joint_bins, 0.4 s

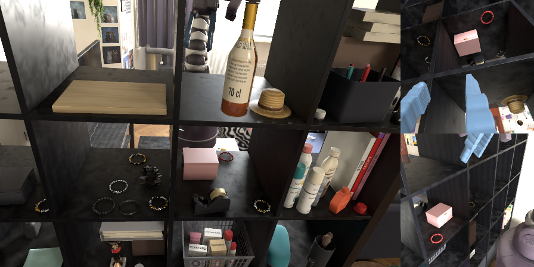R joints -41 -12 -9 29 19 22 -7, 255 233 433, 44 36 -82, -64 77 -1, 69. Torso joints 412. Camera 1086 867 660, -69 -52 -51, -64 76 9

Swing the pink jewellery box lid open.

125 127 127 129 130 127 128 153 128
